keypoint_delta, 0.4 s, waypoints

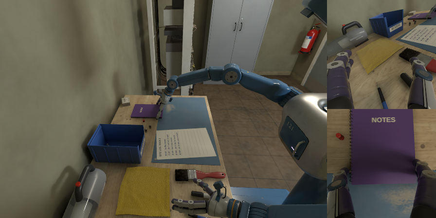R -57 665 922, -44 90 6, 6 -3 100, 126, tips 0 -82 141, 12 75 145, -12 85 141. L 67 598 320, -81 29 51, 59 32 75, 126, tips 0 75 145, 12 -74 147, -12 -74 147. Camera 683, -2 58 81, 100 3 0

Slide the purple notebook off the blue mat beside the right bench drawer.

R499502500501501499500502499t500495497i500503499m500504497 L499500500499500500500499499
